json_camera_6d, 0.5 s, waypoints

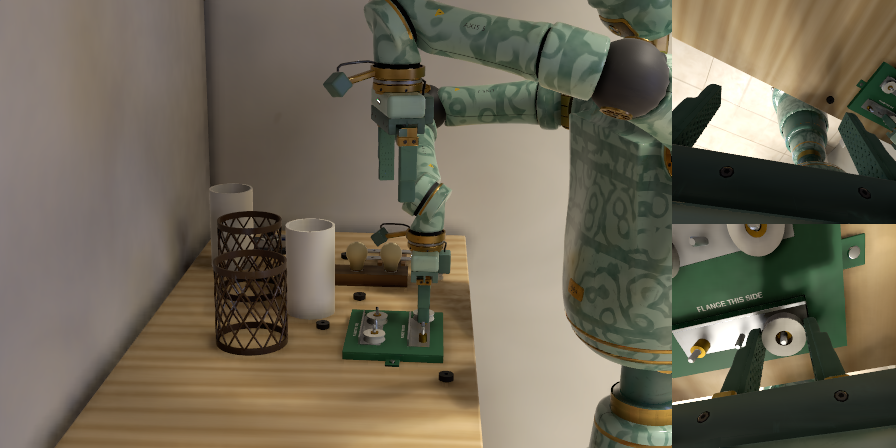R 158 157 1815, 0 96 28, 10 -28 96, 37. L 79 -56 1322, 0 96 28, -16 -27 95, 110. Base. Camera 1593, 0 -96 -28
{"right": {"position": [0.158, 0.157, 1.815], "rotation": [-0.995, -0.030, 0.095, 0.100, -0.276, 0.956], "gripper": 0.037}, "left": {"position": [0.079, -0.056, 1.322], "rotation": [-0.987, 0.046, -0.155, -0.162, -0.274, 0.948], "gripper": 0.110}, "base": [0.000, 0.000, 0.000]}

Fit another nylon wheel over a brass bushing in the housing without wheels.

{"right": {"position": [0.158, 0.167, 1.819], "rotation": [-0.995, -0.030, 0.095, 0.100, -0.276, 0.956], "gripper": 0.028}, "left": {"position": [0.079, -0.056, 1.322], "rotation": [-0.987, 0.045, -0.156, -0.162, -0.274, 0.948], "gripper": 0.110}, "base": [0.000, 0.000, 0.000]}
